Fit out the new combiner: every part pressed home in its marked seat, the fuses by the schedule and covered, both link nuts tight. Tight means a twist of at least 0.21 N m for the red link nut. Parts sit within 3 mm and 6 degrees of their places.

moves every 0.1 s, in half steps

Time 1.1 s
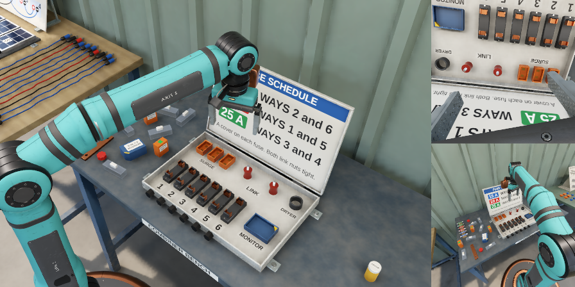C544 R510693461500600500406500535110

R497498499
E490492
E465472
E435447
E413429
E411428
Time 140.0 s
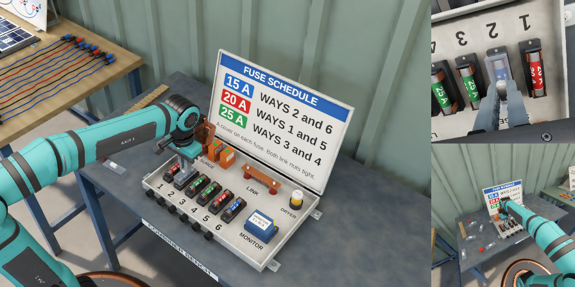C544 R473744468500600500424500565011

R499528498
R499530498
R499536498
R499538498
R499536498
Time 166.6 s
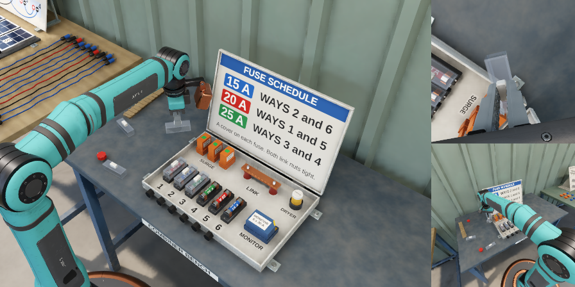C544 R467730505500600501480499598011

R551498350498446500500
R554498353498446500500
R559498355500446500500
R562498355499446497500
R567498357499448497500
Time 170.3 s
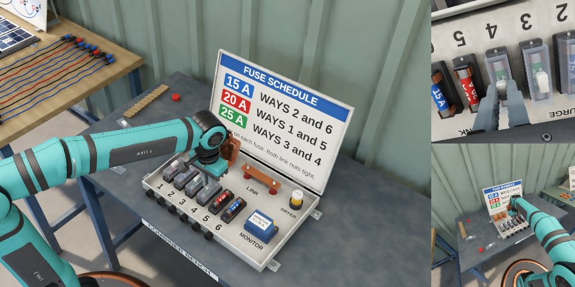C544 R492746452500600500424500565021

R499496498
R499490498
R497476500
R491460505500498500500
R471454525500488500500
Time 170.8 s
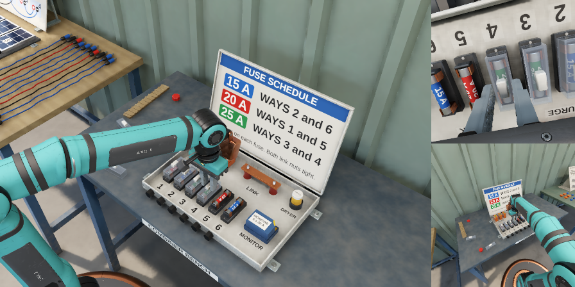C544 R492743452500600500424500565024

R449456549500476500500
R427468572500464500500
R413480586500456500500
R405490594501452502500
R400496597501448502500
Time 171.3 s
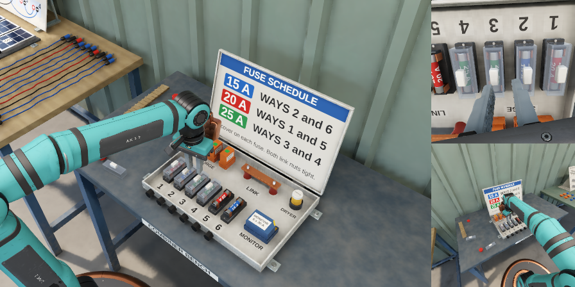C544 R479738465500600499412501547024

R401498599501448502500
R400498600501448502500
R401498601501448502500
R400498600502448501500
R399498600502448502500
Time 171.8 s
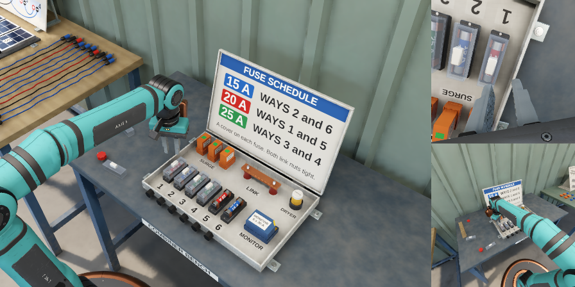C544 R461738484500600499401500514024

R398498600502450502500
R398498600500450502500
R399500601500450500500
R400500601500448500500
R399500601502448500500
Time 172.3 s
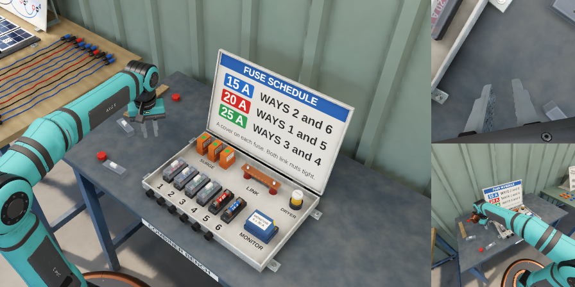C544 R442737504501600499402501481024

R400500599502448502500
R401500600501448502500
R403504598501448503500
R409510592501450503500
R425520574502460501500
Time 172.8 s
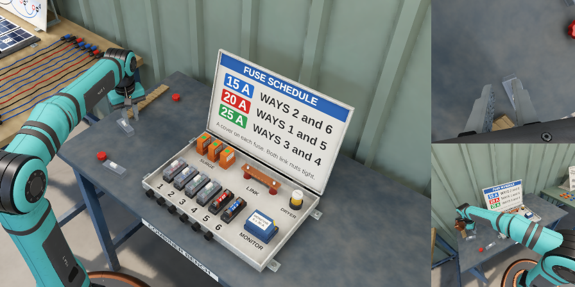C544 R423738522500600499414500449024

R446526552502470501500
R468522529
hold
hold
hold
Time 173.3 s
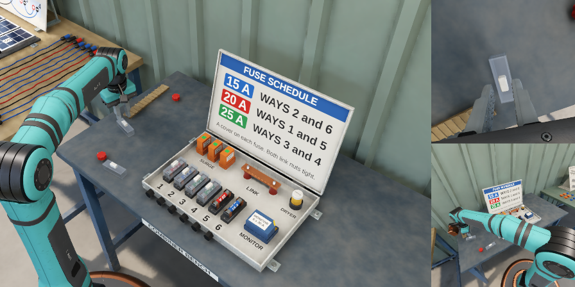C544 R416742529500600500421500438024

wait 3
R501498498
hold
hold
R496510505
R494522511
R493538512
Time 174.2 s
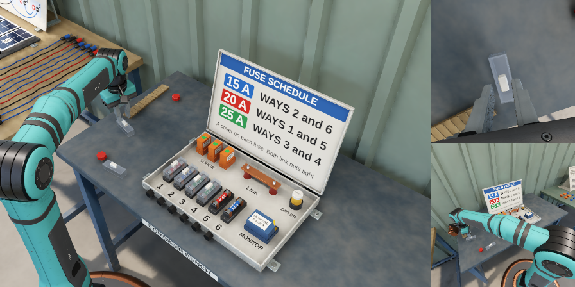C544 R416744531500600500421500438024

R495546509
R498544503
R497534500
R498522499
hold
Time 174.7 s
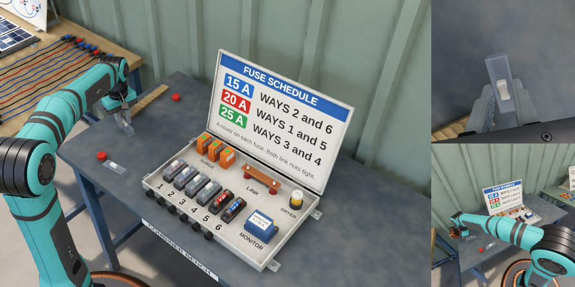C544 R415751532500600500421500438024

hold
hold
hold
R500496497500500500476
hold
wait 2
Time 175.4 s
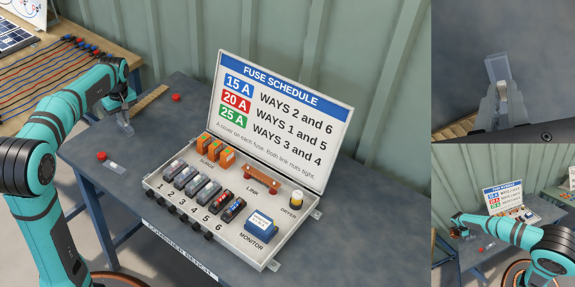C544 R415752531500600500421500438011

R501486498
R501464498
R507434491500504500500
R518404481500508500500
R535392461500518500500
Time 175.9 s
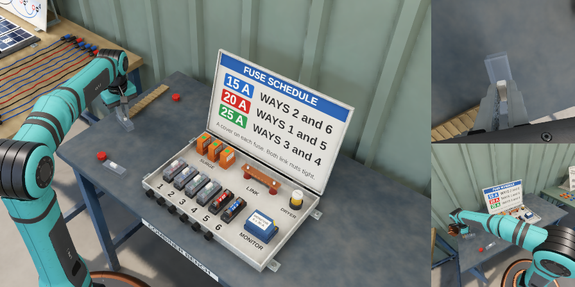C544 R417742530500600500420500440011

R557400438500526500500
R577426418500536500500
R594456399500544500500
R603478392498550499500
R607492387498552499500
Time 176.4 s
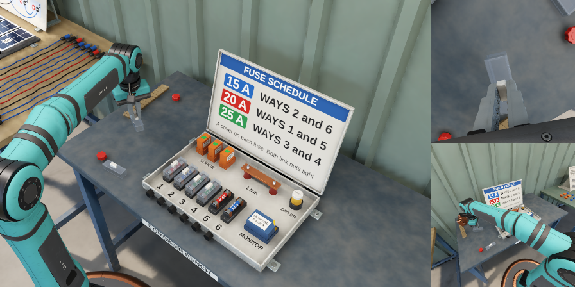C544 R432730514499600500407499463011

R609496387498554499500
R609500386499554497500
R609498386499554498500
R609500386498554498500
R610498386498554498500
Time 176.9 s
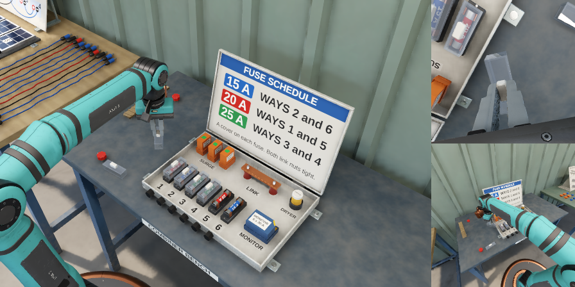C544 R453730493499600500400499497011

R609500384500554498500
R609500385498554498500
R609500385500554498500
R610498386498554498500
R611498386498552499500
